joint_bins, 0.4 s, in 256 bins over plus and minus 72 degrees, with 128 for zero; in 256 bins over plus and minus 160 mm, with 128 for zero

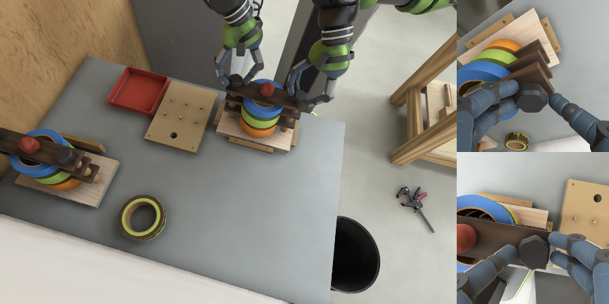R joints -11 -7 108 41 -101 69, 426 -67 1011, 25 13 -96, 57 -82 4, 35, tips 0 -26 145, 12 25 146, -12 26 146. L joints -39 -17 117 -42 -101 -67, 368 95 1011, 26 -10 -96, 25 97 -3, 33, tips 0 26 144, 12 -24 146, -12 -24 147. Torso joints 832. Base. Camera 820 149 1521, -38 -20 -91, -58 82 6

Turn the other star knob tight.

128 129 127 128 124 123 76 128 127 129 128 128 128 128 128 128 128 129 127 128 123 133 75 128 130 129 128 127 128 128 127 128 128 128 128 128
